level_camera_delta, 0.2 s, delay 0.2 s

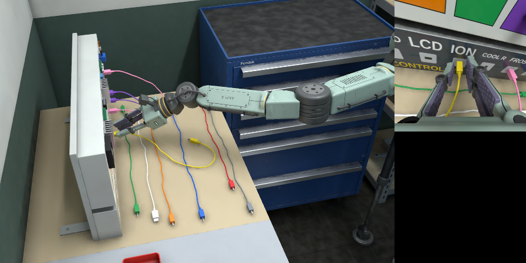R -262 845 1086, -89 45 -7, -19 -23 95, 23. Base. Camera 914, -2 62 78, 100 3 0

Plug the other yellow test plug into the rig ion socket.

R561462508
